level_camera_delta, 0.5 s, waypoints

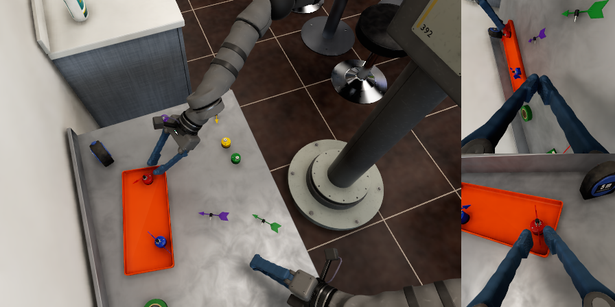R -205 827 356, -60 68 -42, -57 0 82, 19. L 76 787 84, -70 55 46, 46 84 -30, 0. Camera 884, 1 90 43, 100 -1 0

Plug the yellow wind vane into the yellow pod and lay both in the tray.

R552470558496462502506 L500500500500500500501
